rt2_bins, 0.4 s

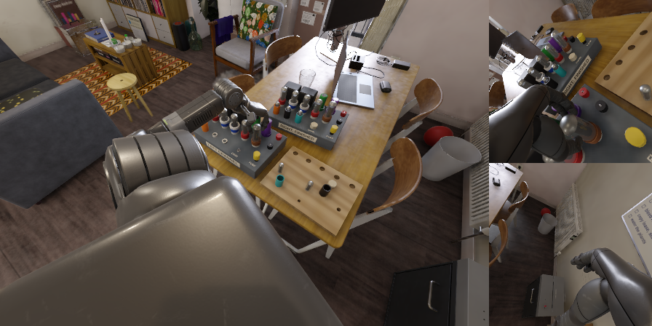R 553 -228 1336, 0 0 -100, 100 0 0, 96, tips 15 -12 123, 21 106 124, 4 106 125, -13 107 122, -28 104 102. L 368 509 900, 1 2 -100, -100 1 -1, 32, tips 14 -24 124, 24 -70 125, 6 -71 125, -10 -43 55, -22 -42 51. Base. Head 58 54. Camera 31 63 1452, 31 49 -82, 85 -53 0

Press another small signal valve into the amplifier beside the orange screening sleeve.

0 128 128 128 128 128 128 0 128 128 128 128 128 128 128 128 128 128 128 128 128 128 128 130 115 147 128 128 128 137 129 132 128 128 123 128 128 124 128 128 130 134 128 129 132 128 128 128 128 128
